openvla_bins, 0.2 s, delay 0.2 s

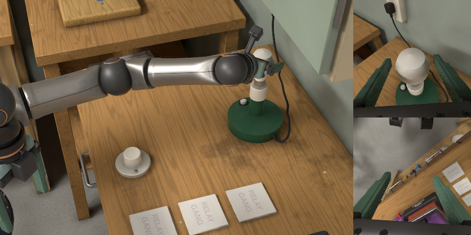R -253 145 905, 1 72 70, 47 -62 63, 80. L 214 -142 1345, 43 -18 88, 87 34 -36, 80. Camera 1054, -1 -72 -70

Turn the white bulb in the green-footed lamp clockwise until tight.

128 128 128 128 128 128 255 128 128 128 128 127 128 254
